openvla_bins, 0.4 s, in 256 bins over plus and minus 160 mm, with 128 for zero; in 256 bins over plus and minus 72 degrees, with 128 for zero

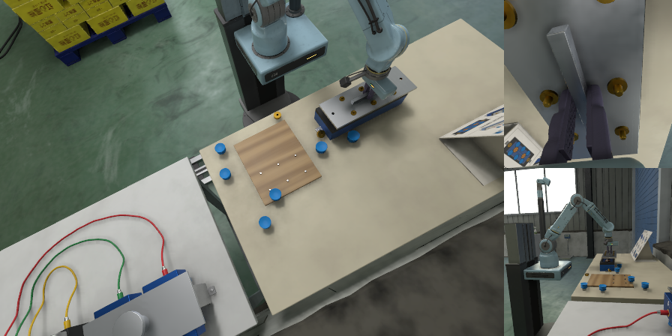R 380 -250 820, 16 37 91, -43 -81 40, 11. Base. Camera 837, -15 -37 -92

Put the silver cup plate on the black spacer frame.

124 121 137 128 128 128 0 128 128 128
